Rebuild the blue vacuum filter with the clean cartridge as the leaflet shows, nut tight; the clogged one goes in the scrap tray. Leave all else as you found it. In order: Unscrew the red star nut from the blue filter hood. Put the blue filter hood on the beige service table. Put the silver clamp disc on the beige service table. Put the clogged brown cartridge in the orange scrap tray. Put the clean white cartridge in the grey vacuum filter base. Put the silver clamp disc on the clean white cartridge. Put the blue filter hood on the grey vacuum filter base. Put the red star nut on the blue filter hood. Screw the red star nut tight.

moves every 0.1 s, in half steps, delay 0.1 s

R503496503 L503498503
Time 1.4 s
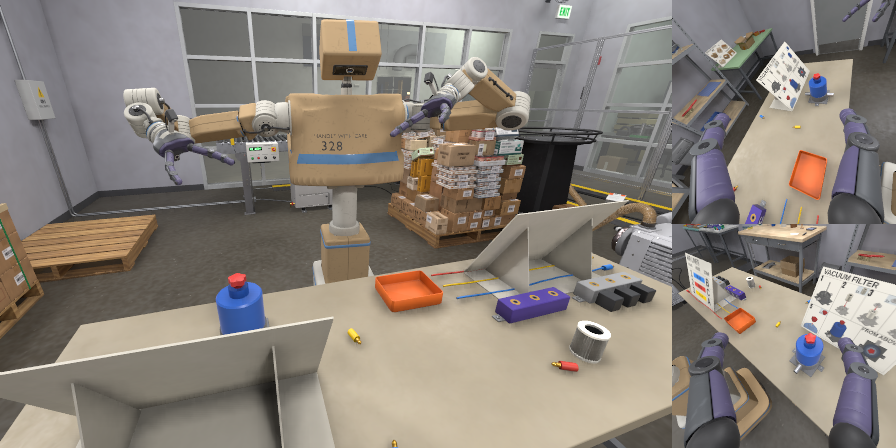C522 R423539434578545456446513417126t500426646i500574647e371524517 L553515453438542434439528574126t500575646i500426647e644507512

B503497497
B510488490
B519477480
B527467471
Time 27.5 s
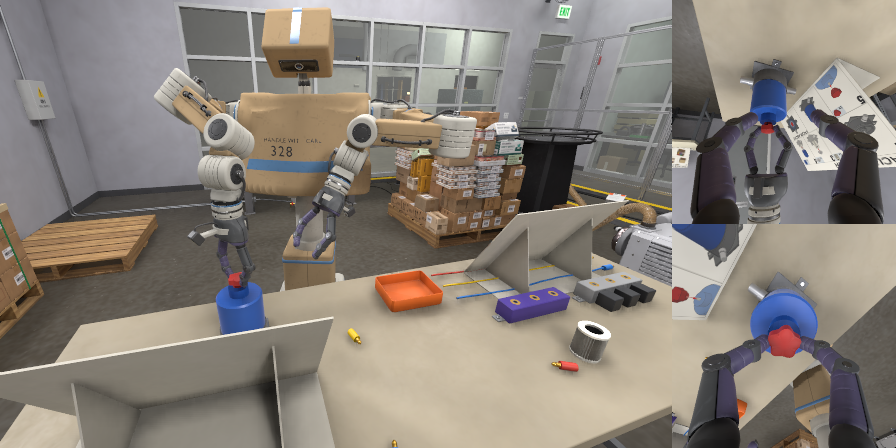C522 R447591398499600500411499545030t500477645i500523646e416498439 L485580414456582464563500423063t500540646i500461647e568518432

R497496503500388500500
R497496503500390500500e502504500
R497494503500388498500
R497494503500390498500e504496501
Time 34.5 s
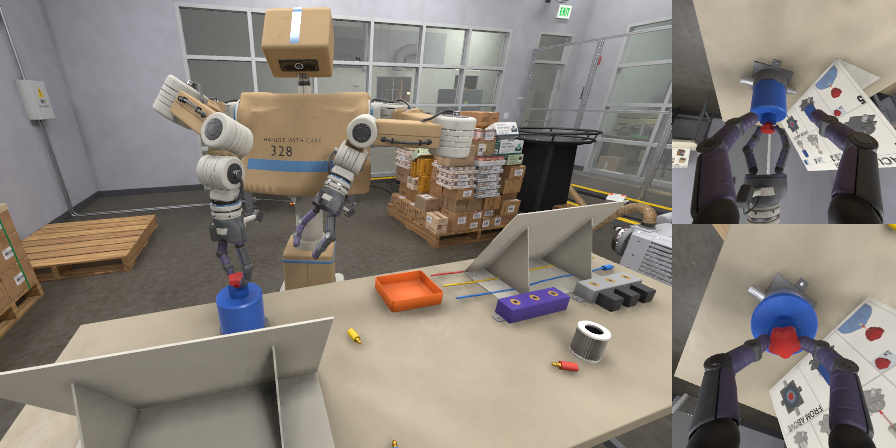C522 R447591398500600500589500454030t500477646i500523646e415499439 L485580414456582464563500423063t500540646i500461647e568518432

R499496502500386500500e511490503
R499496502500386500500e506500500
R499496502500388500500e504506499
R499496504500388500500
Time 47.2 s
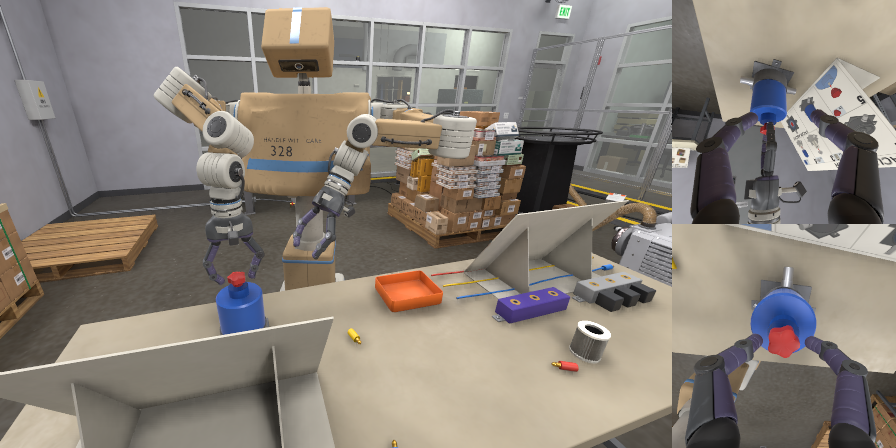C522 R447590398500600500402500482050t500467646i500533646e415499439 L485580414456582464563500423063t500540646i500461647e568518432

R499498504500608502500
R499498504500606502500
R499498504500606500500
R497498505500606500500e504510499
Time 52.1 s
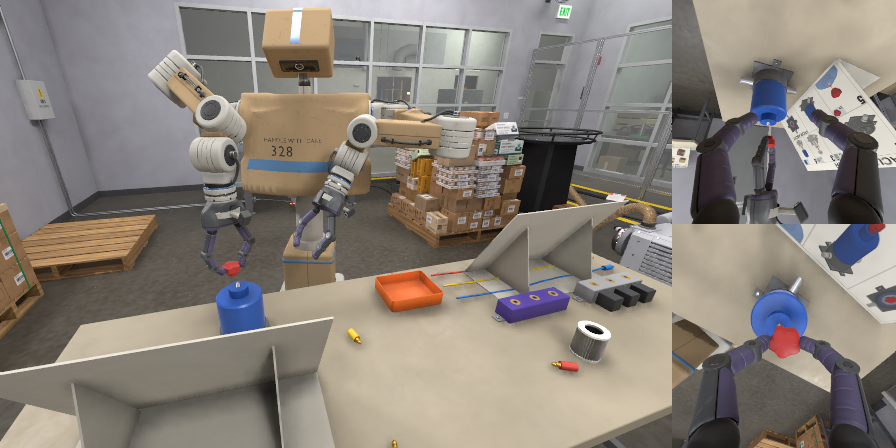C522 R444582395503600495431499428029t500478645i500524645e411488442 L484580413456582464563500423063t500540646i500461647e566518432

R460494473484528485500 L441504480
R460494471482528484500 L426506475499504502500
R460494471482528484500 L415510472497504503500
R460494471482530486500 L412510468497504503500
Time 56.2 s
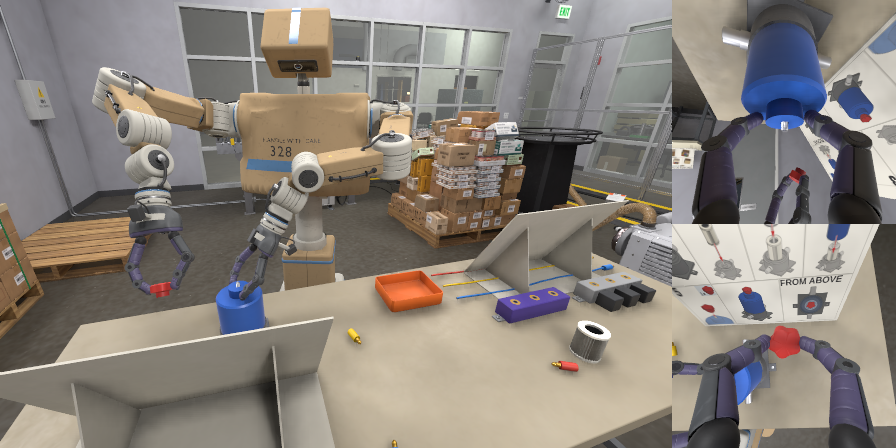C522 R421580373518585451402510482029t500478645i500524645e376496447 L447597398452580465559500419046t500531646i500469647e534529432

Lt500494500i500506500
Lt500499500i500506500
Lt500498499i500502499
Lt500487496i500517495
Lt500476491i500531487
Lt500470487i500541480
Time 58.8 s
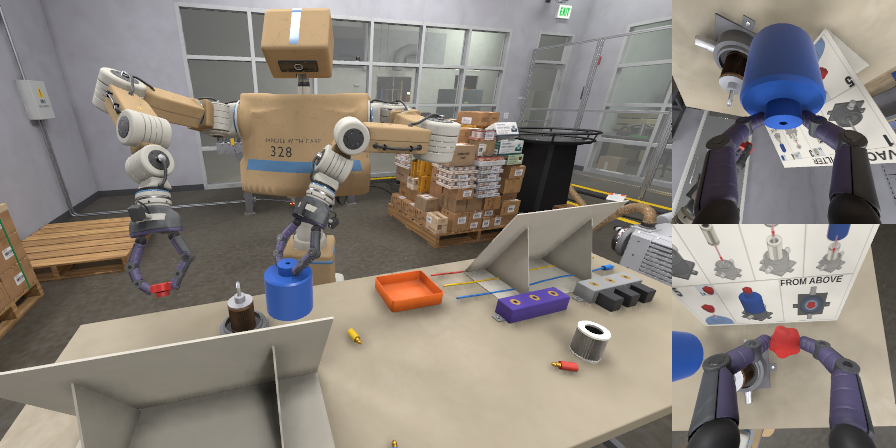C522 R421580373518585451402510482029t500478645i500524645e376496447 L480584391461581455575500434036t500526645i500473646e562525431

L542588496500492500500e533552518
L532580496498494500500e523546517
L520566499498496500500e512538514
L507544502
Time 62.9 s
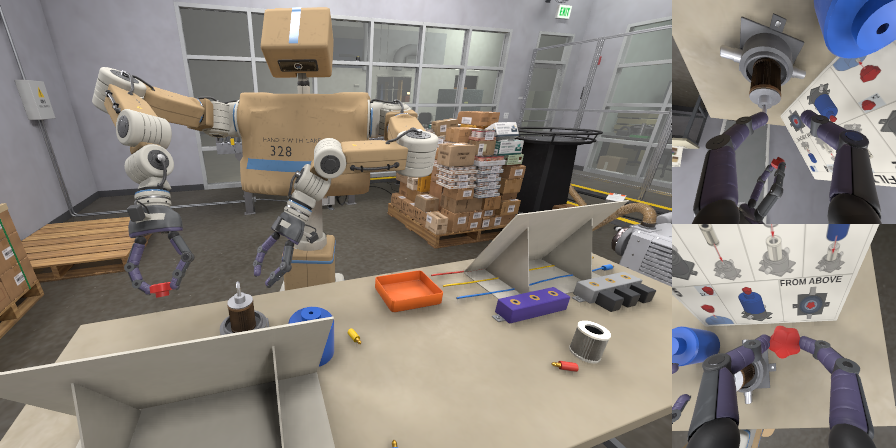C522 R420580373518585451402510482029t500478645i500523645e376496447 L457590400453581463562500421040t500529646i500472647e542527430

L458542496
L473552490
L485546491
L492530494
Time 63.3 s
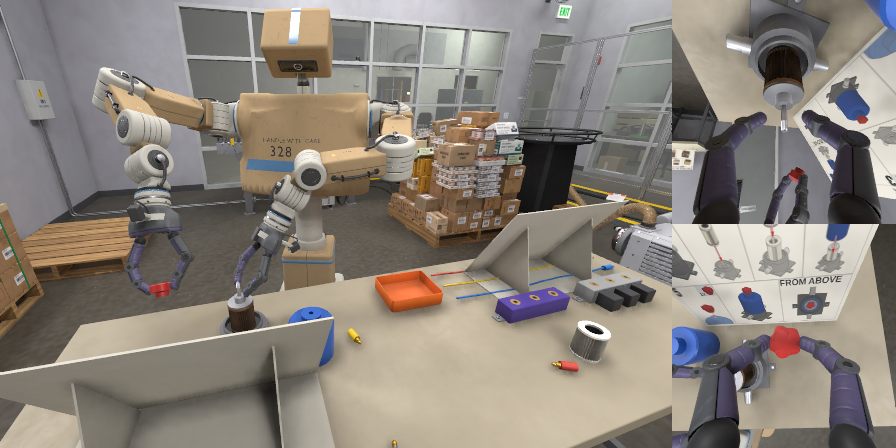C522 R420580373518585451402510482029t500478645i500523645e376496447 L448600399452581466559500419041t500529646i500472647e534532433

L498514499
hold
hold
hold
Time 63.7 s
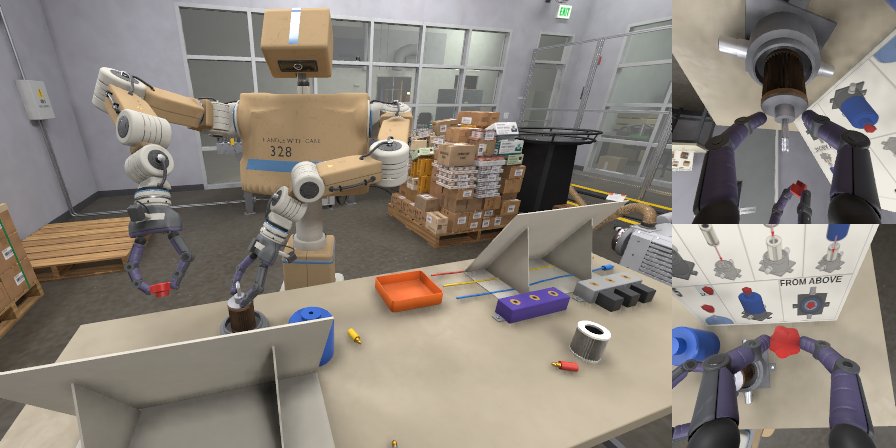C522 R420580373518585451402510482029t500478645i500523645e376496447 L447603398452581465559500419041t500529646i500472647e534534433

hold
hold
L507496502
hold
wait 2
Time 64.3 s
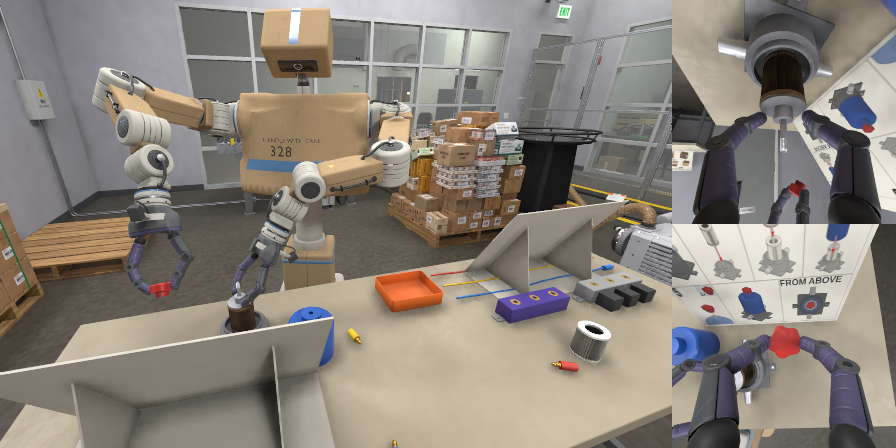C522 R421580373518585451402510482029t500478645i500523645e376496447 L448603398452581465559500419041t500529646i500472647e534534433

Lt500495500i500505500
hold
Lt500495500i500505500
Lt500495500i500505500
Lt500495500i500505500
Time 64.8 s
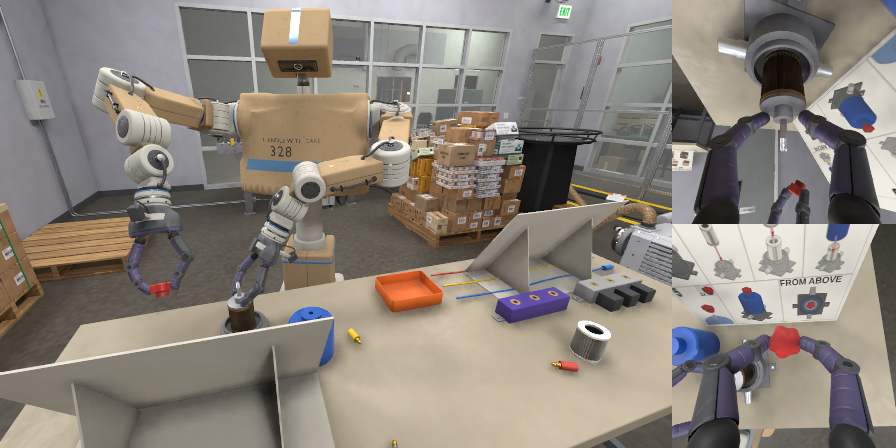C522 R420580373518585451402510482029t500478645i500523645e376496447 L447603398452581465559500419032t500524646i500476647e534534433

Lt500495500i500505500
Lt500495500i500505500
Lt500495500i500505500
Lt500499500i500501500
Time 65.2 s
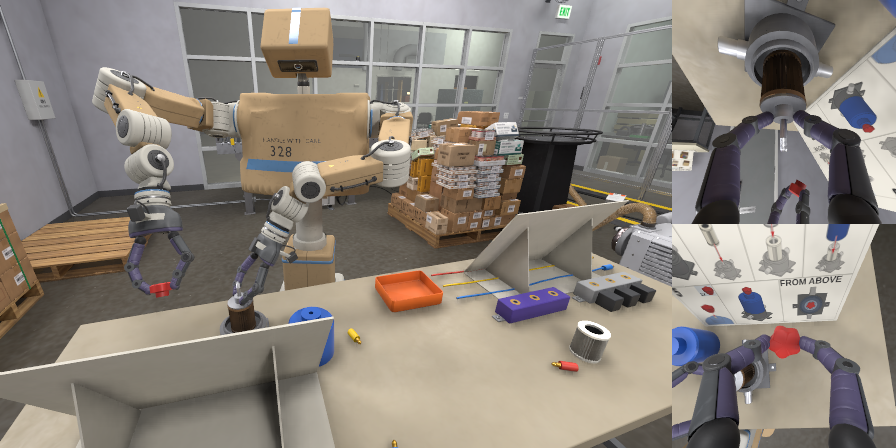C522 R420580373518585451402510482029t500478645i500523645e376496447 L447603398452581465559500419021t500518646i500481647e534534433

Lt500496498i500508497
Lt500491496i500516494
Lt500487494i500520491
L503486503t500488495i500519492
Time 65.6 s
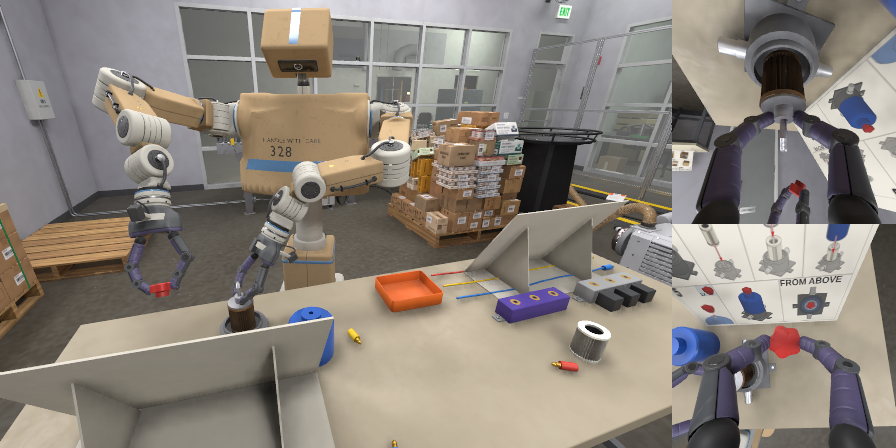C522 R420580373518585451402510482029t500478645i500523645e376496447 L447603398452581465559500419018t500517645i500483646e534534433

L503466503t500487495i500519492
L502444501
L502424501
L506426507
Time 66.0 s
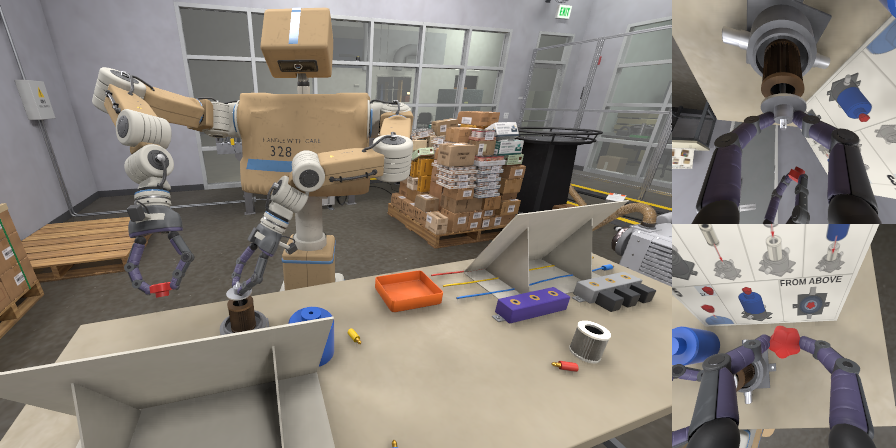C522 R420580373518585451402510482029t500478645i500523645e376496447 L447592398452580465559500419018t500517645i500483646e535528432

L514444513
L529474524
L546502536
L560526551
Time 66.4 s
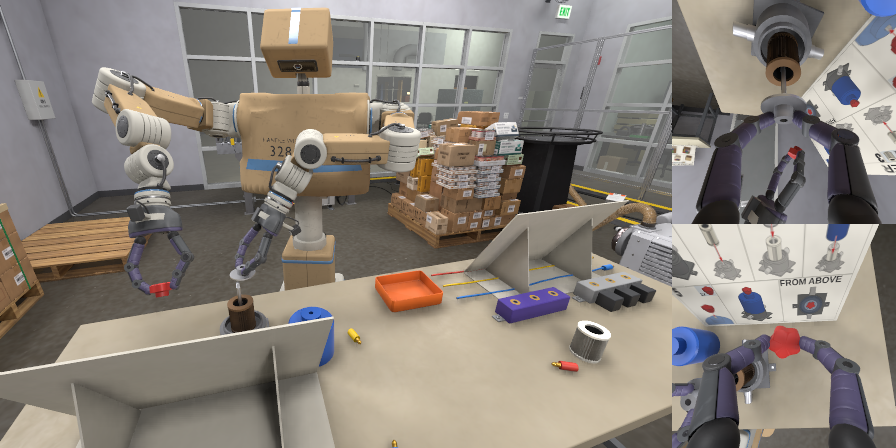C522 R420580373518585451402510482029t500478645i500523645e376496447 L453586403452580465559500419018t500517645i500483646e541526430

L568542559e565530503
L569558563500500500500
L565568564
L556578560
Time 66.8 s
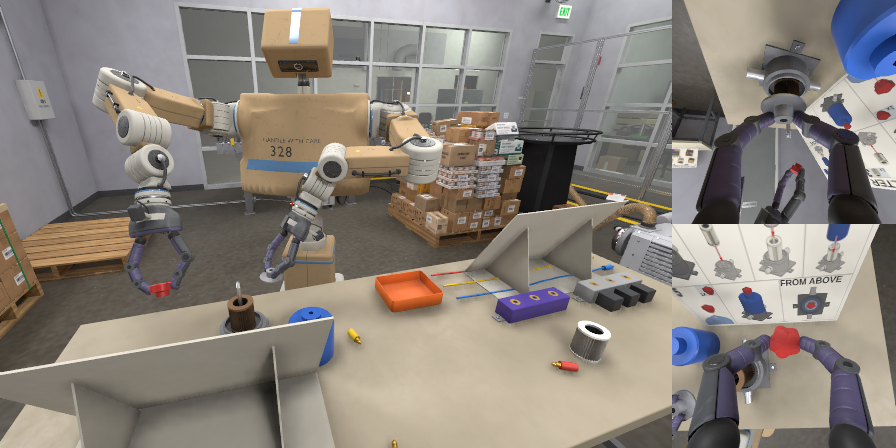C522 R421580373518585451402510482029t500478645i500523645e376496447 L467598415452580465559500419018t500517645i500483646e554534432

L549584556
L544588551
L538588544500498500500e542556537
L529582534e531546534
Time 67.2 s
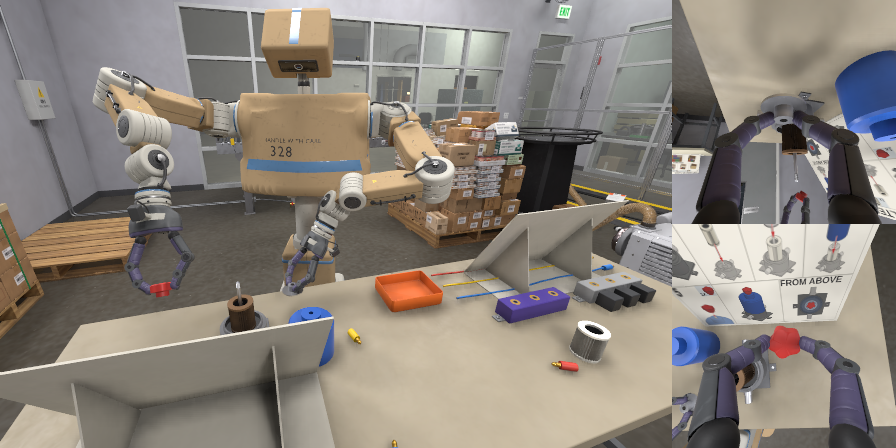C522 R421580373518585451402510482029t500478645i500523645e376496447 L475617425452581465559500420018t500517645i500483646e564548439

L517570520
L506550509
L502532501
L500516502
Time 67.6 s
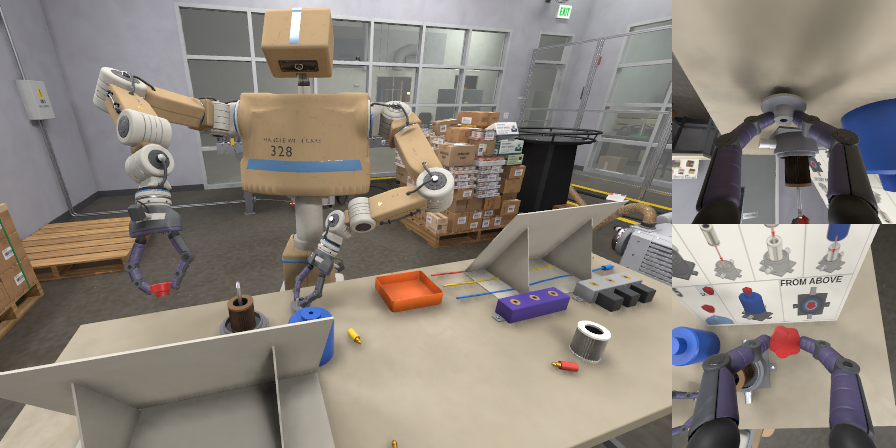C522 R421580373518585451402510482029t500478645i500523645e376496447 L478629428453581465560500420018t500517645i500483646e566554444

hold
L500498502
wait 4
L499498502
hold
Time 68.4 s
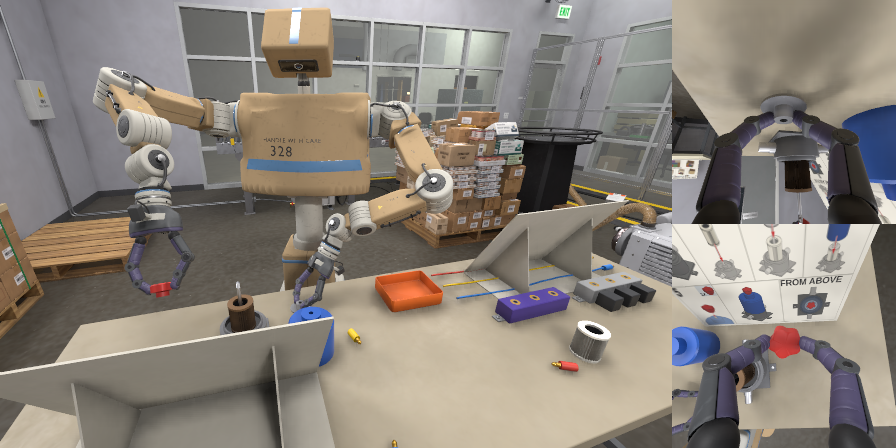C522 R421580373518585451402510482029t500478645i500523645e376496447 L478630428452580465560500420018t500517645i500483646e566554444

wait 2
Lt500494498i500510497
Lt500501500i500501500
Lt500502500i500498500
Lt500504500i500496500
Lt500510500i500489500
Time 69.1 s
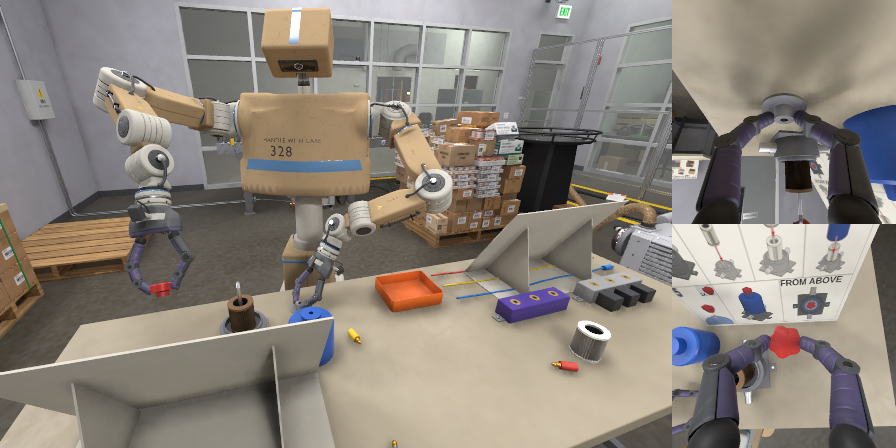C522 R421580373518585451402510482029t500478645i500523645e376496447 L477630428452580465560500420023t500520646i500481647e566554444

Lt500511500i500489500
Lt500507500i500492500
hold
hold
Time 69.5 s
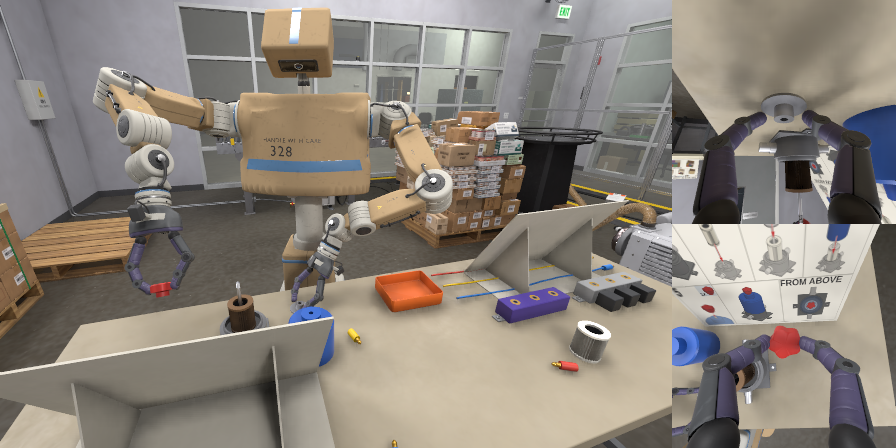C522 R421580373518585451402510482029t500478645i500523645e376496447 L477630428452580465560500420042t500529646i500471647e566554444

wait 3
Lt500512501i500488500
Lt500518501i500483500
Lt500516500
hold
hold
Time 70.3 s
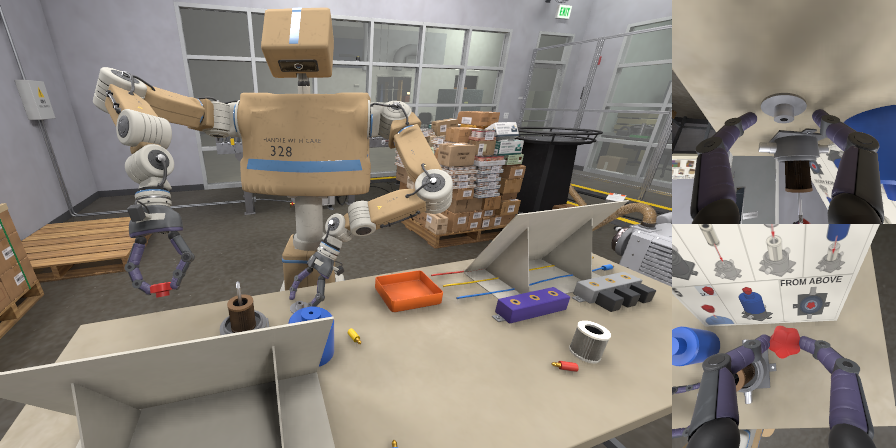C522 R421580373518585451402510482029t500478645i500523645e376496447 L477630428452580465560500420073t500546646i500456647e566554444

hold
L503486503
L508468506
L509450504
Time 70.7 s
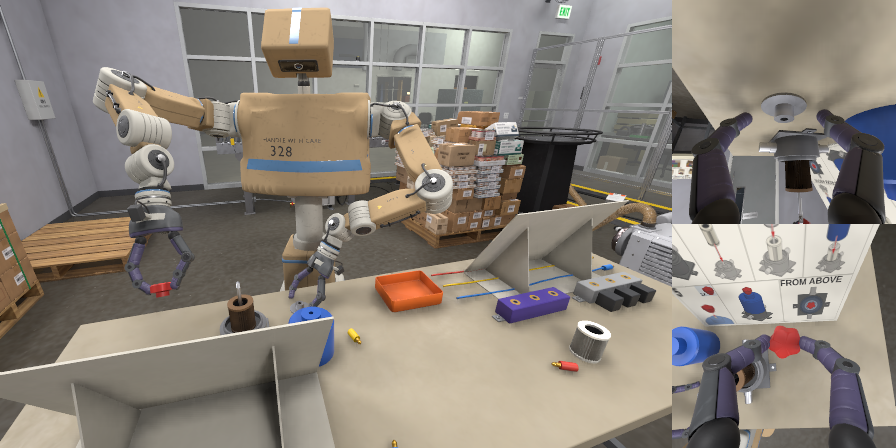C522 R421580373518585451402510482029t500478645i500523645e376496447 L478628428452580465560500420077t500547646i500454647e567553444

L501438498
L486436485e483462471
L465432465500502500500e460456465
L449432451500502500500e446454464
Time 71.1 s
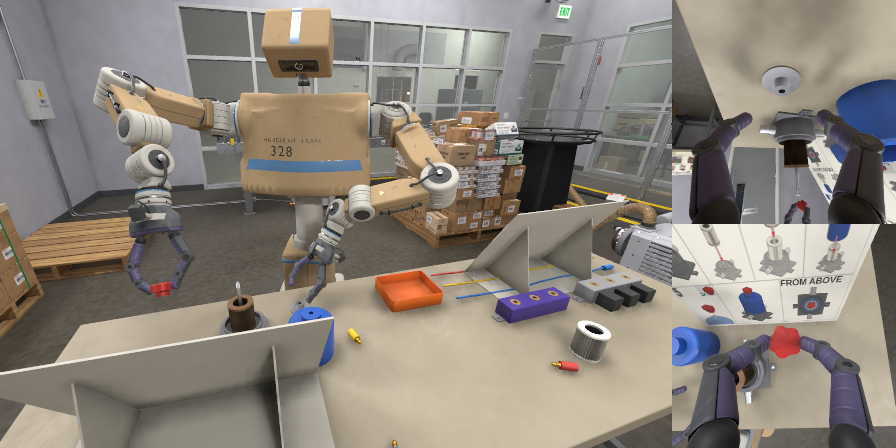C522 R421580373518585451402510482029t500478645i500523645e376496447 L476616426452580464559500420077t500547646i500454647e564546439

L442430442498500500500e440452467
L440430441e439448470
L440430441
L443440444500502502500
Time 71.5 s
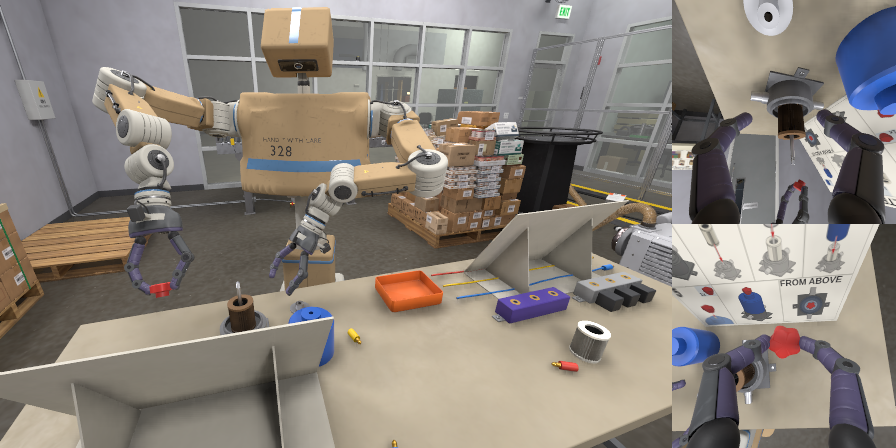C522 R421580373518585451402510482029t500478645i500523645e376496447 L464602413451580464559500419077t500547646i500454647e551536432

L449460453
L457492461498500500500
L463524466
L469548475
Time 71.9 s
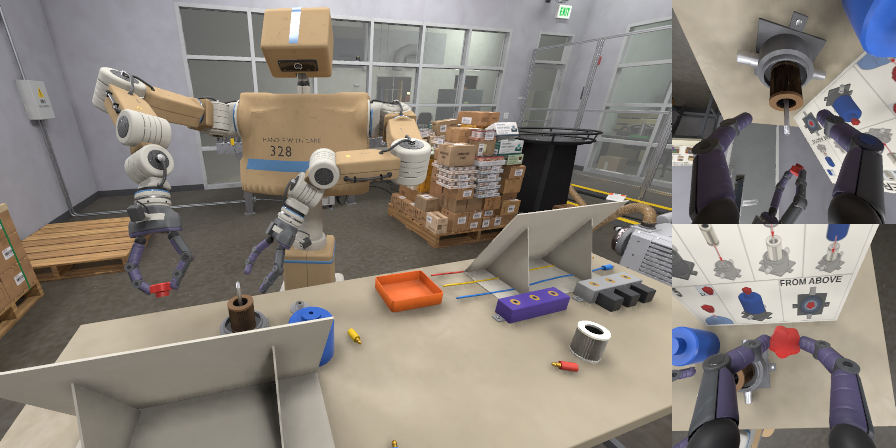C522 R420580373518585451402510482029t500478645i500523645e376496447 L453597403451579465558500419077t500547646i500454647e541533432

L475556482
L482552486
L490540492
L495522497
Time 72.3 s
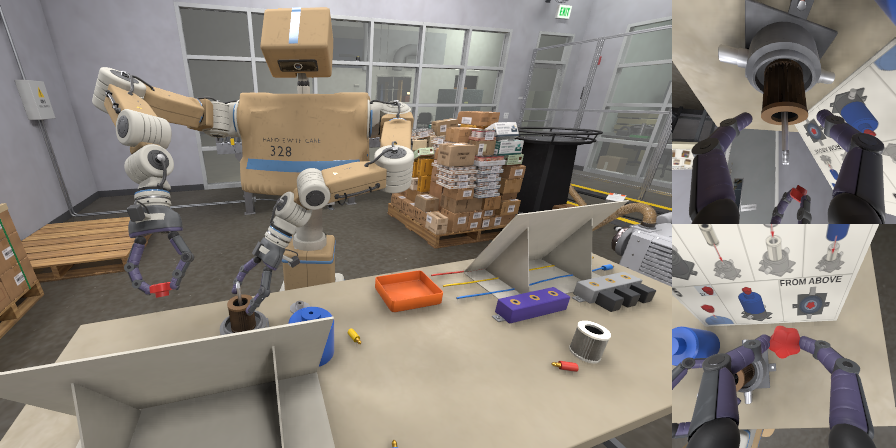C522 R420580373518585451402510482029t500478645i500523645e376496447 L447608398451580465558500419077t500547646i500454647e535539435

hold
hold
hold
L502498501
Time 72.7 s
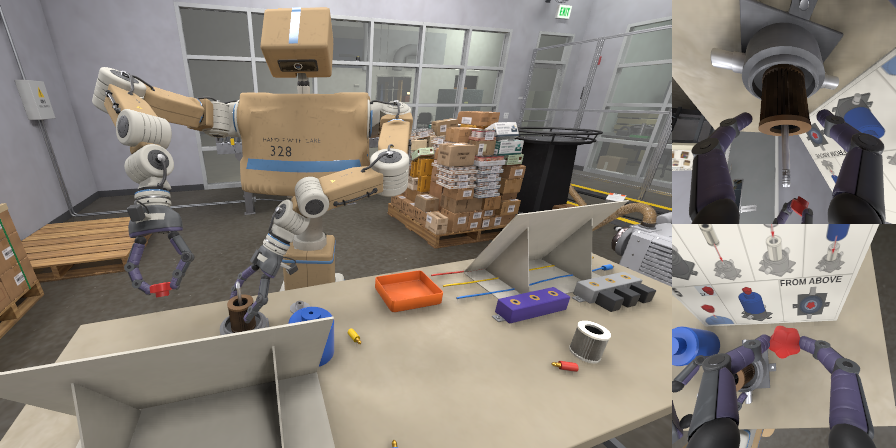C522 R421580373518585451402510482029t500478645i500523645e376496447 L447610398451579464559500419077t500547646i500454647e535540435

Lt500494500i500505500
hold
hold
Lt500495500i500505500
Lt500495500i500505500
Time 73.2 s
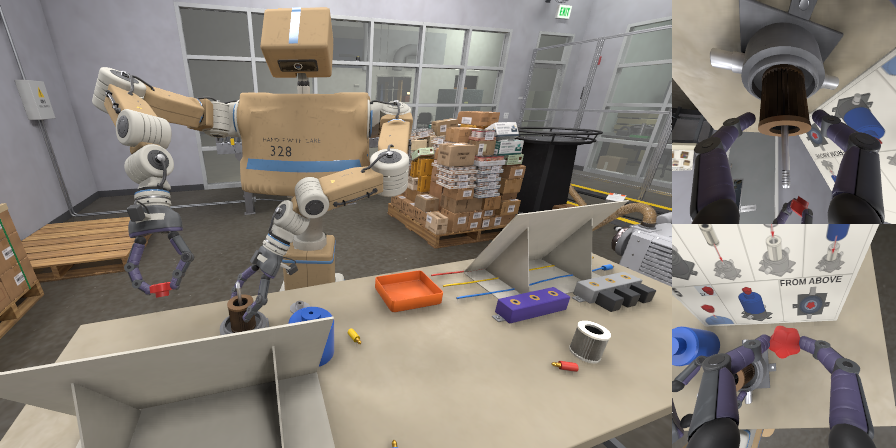C522 R420580373518585451402510482029t500478645i500523645e376496447 L447610398451579464559500419066t500541646i500459647e535540435

Li500505500
Lt500495500i500505500
Lt500495500i500505500
Rt500535482i500448464 Lt500495500i500505500
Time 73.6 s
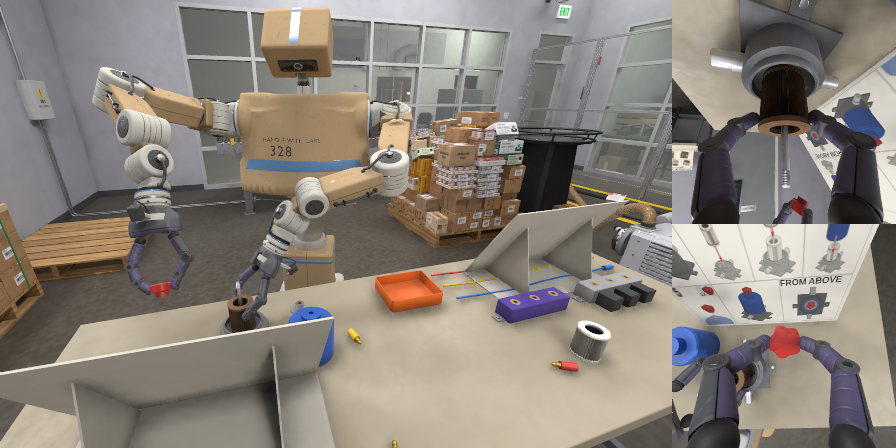C522 R420580373518585451402510482029t500478645i500523645e376496447 L447610398451579464559500419055t500535646i500464647e535540435

Lt500497499i500505499
Lt500490498i500517497
Lt500482495i500527492
L503494503t500479495i500530491
L503478503t500478494i500531490
L502456501i500530491
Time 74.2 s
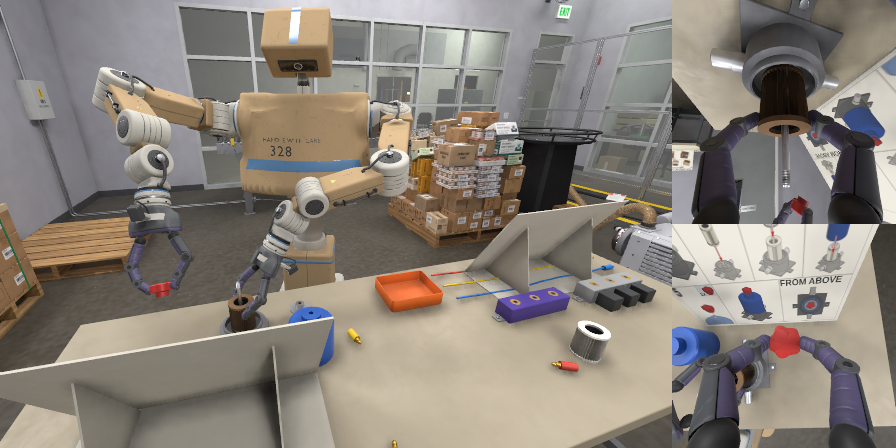C522 R420580373518585451402510482029t500478645i500523645e376496447 L447609398450579464559500419051t500534646i500467646e535539435

L503430503
L503408503
L502396501
L502392501e497434486
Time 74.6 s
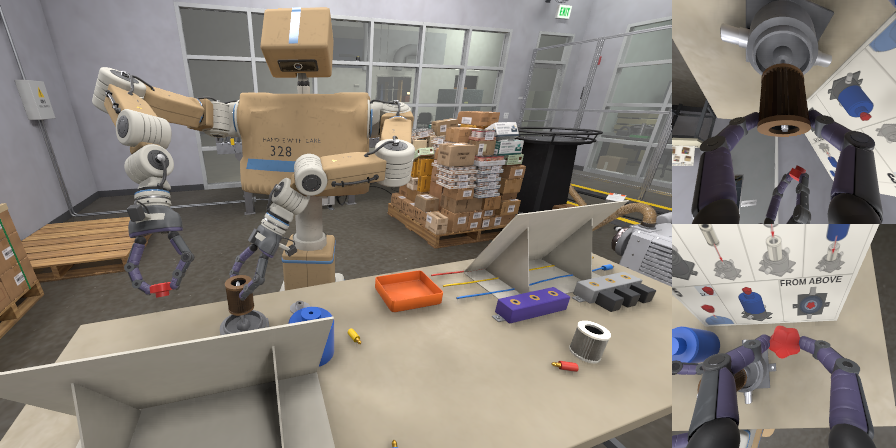C522 R421580373518585451402510482029t500478645i500523645e376496447 L447591398450579464559500419051t500534646i500466646e536530432

L503406503e498442490
L508422506500500500500e499454494
L521452511e515472494
L539476515500502500500
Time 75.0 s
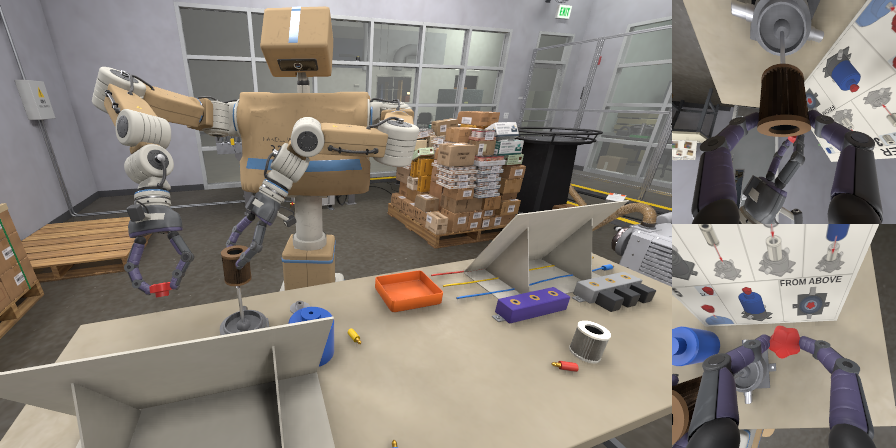C522 R420580373518585451402510482029t500478645i500523645e376496447 L449576399450579464559500419051t500534646i500466646e537520430

L560498524
L580514534500504500500
L592522537
L597526542502504500500
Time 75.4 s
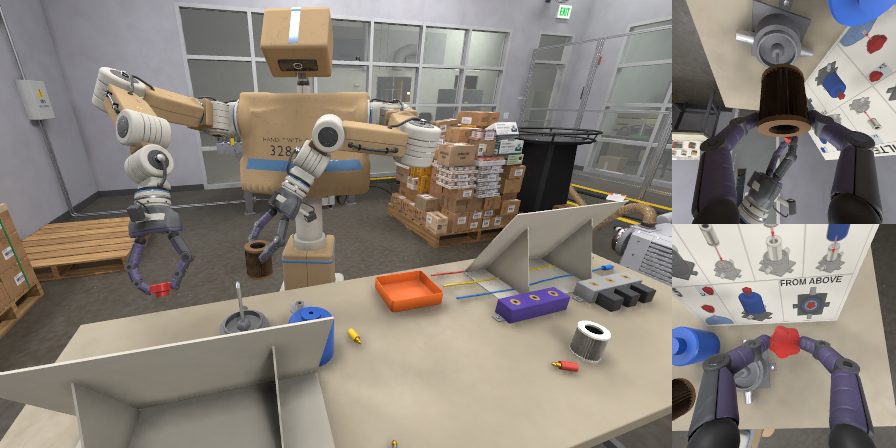C522 R421580373518585451402510482029t500478645i500523645e376496447 L464578405449578464557499418051t500534646i500466646e553524430

L599528543502504500500
L601528543502504500500
L601528541502504500500
L599528541500504500500
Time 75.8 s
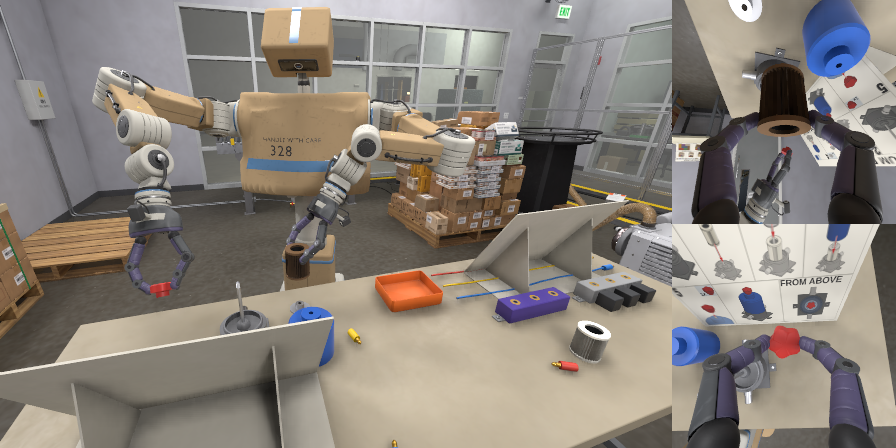C522 R421580373518585451402510482029t500478645i500523645e376496447 L484584413448579466555500417051t500534646i500466646e574529436

L597526542500506500500
L597526542
L599526543502504500500e598502579
L597526542502504500500
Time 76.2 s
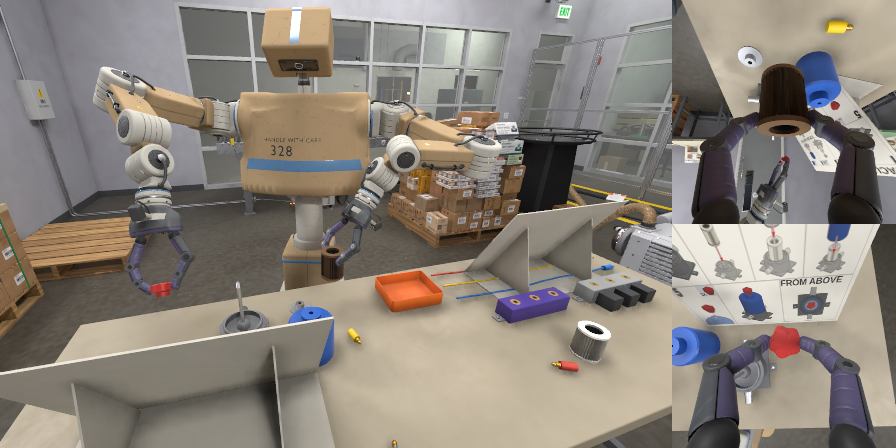C522 R421580373518585451402510482029t500478645i500523645e376496447 L505590422447579468553500415051t500534646i500466646e596532451

L595526540500504500500
L595526540500504500500
L596526540500504500500
L596524540500504500500
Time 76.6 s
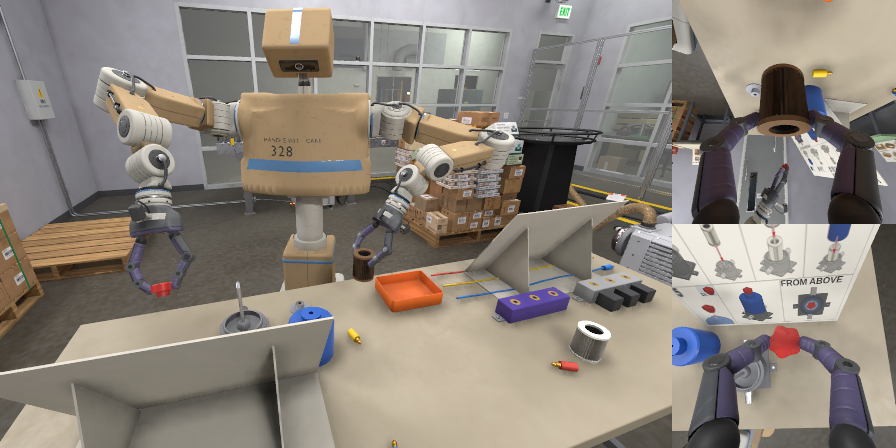C522 R421579373518585451402510482029t500478645i500523645e376496447 L526596430447579469550500414051t500534646i500466646e613529473

L596524540500504500500
L596526540500504500500
L592526539500504500500
L583522535500504500500
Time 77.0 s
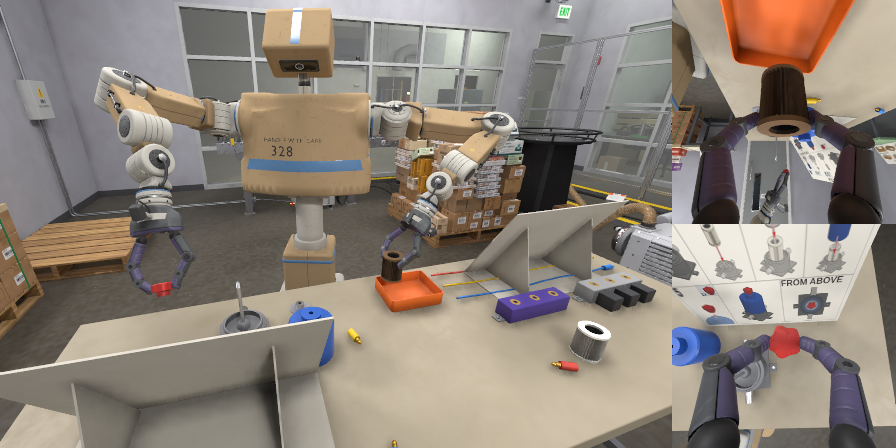C522 R421579373518585451402510482029t500478645i500523645e376496446 L546602438446579471548500412051t500534646i500466646e620519492

L565516529
L540508519500502498500
L519504512
hold
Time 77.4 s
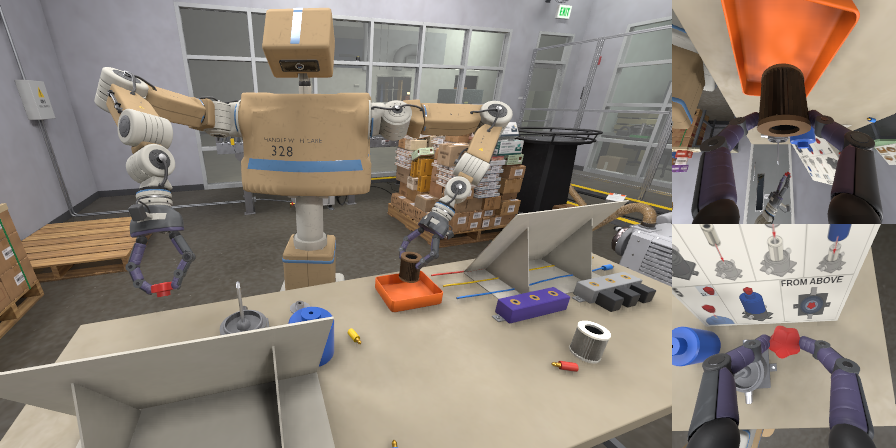C522 R421580373518585451402510482029t500478645i500523645e376496446 L556605443446579472546500411051t500534646i500466646e621514498

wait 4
L497496503
hold
L496496501
hold
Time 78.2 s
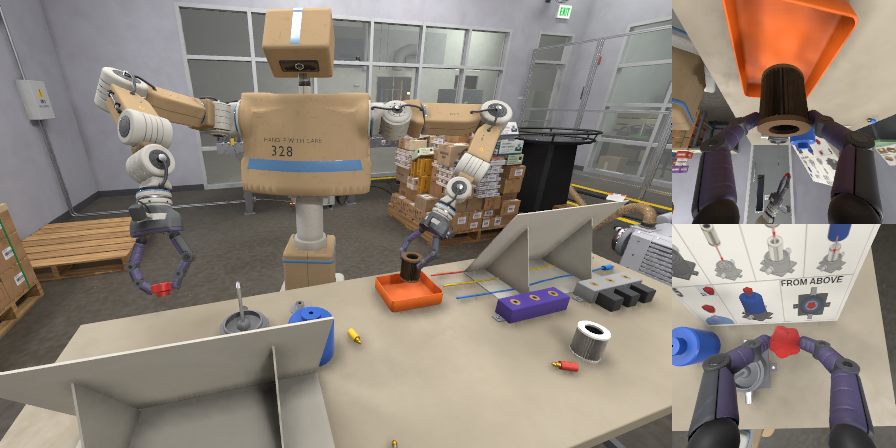C522 R421580373518585451402510482029t500478645i500523645e376496446 L556605443446579472546500411051t500534646i500466646e621514497

hold
L499512502
L499526504
L499540504
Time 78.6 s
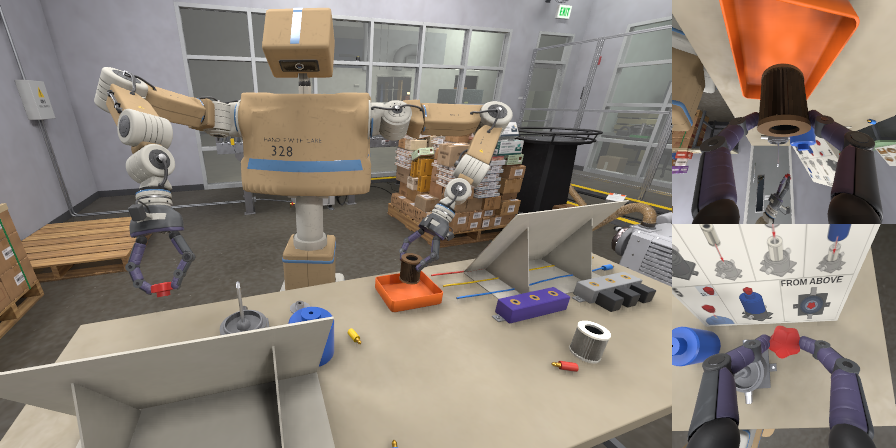C522 R421580373518585451402510482029t500478645i500523645e376496446 L556608443446579472546500411051t500534646i500466646e620515496

L499548502
L499542502
L499530504
L497520505
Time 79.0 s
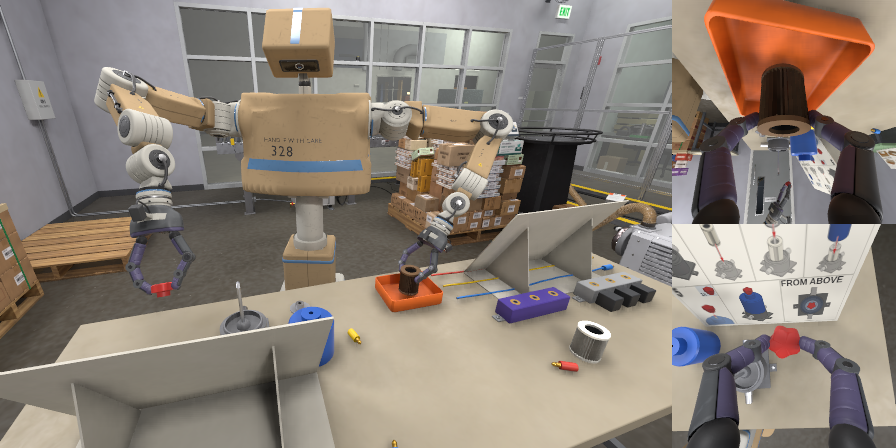C522 R421580373518585451402510482029t500478645i500523645e376496446 L556617443446579472546500411051t500534646i500466646e620521492

L497512503
L499504502
hold
hold
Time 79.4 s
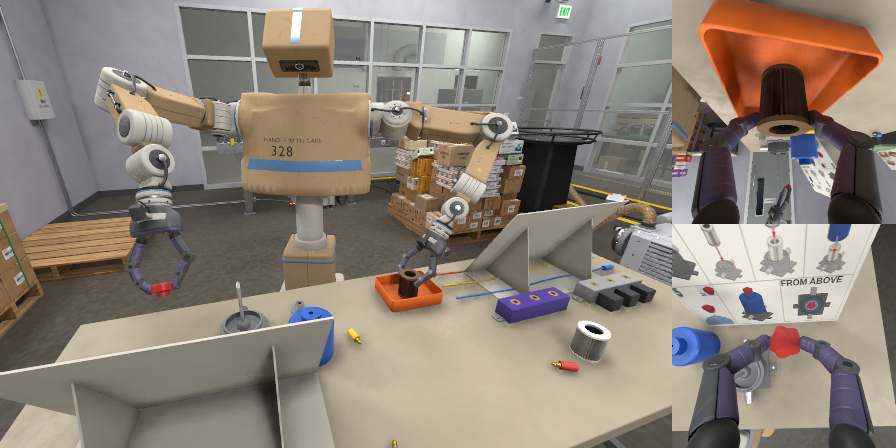C522 R421580373518585451402510482029t500478645i500523645e376496446 L556619443446579472546500411051t500534646i500466646e619522492

Lt500484496i500523494
Lt500494499i500508499
Lt500501500i500499500
Lt500503500i500497500
Lt500505500i500496500
Lt500513500i500488500
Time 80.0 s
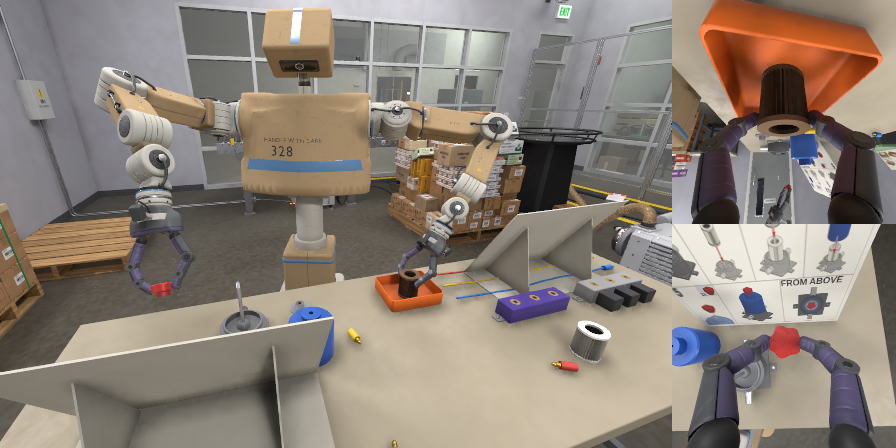C522 R421580373518585451402510482029t500478645i500523645e376496446 L556619443446579472546500411056t500536646i500464647e619522492

Lt500511500i500489500
Li500492500
Lt500502500
hold
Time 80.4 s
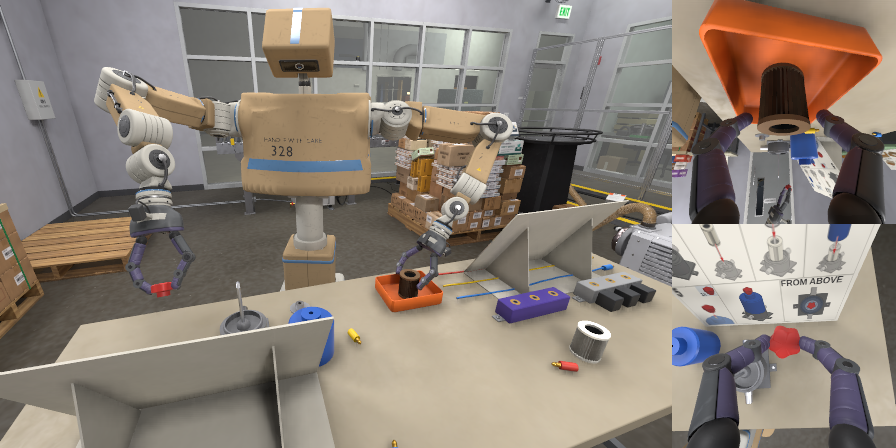C522 R421580373518585451402510482029t500478645i500523645e376496446 L556619443446579472546500411078t500547646i500453647e619522492

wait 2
L503478505
L510460508
L516450506500496500500
L522454499501490498500
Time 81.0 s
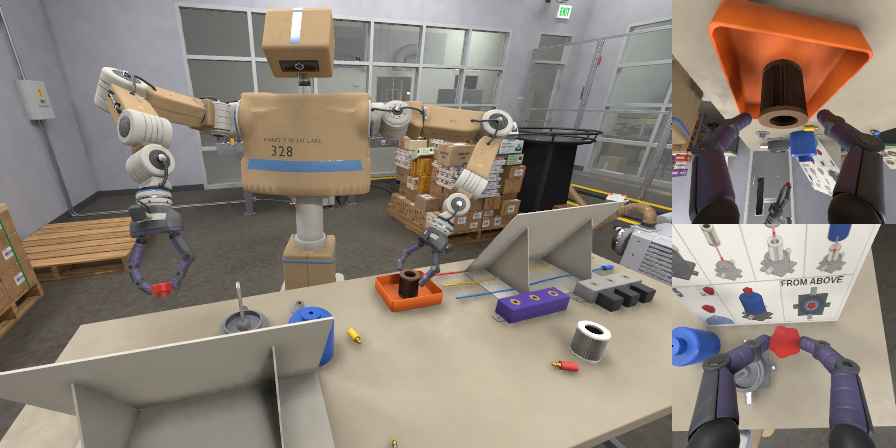C522 R421580373518585451402510482029t500478645i500523645e376496446 L558614444446579471547500412078t500547646i500453647e620517495

L528468489503482495500
L534484481504476493500
L539492474506470490500
L542496469506466490500
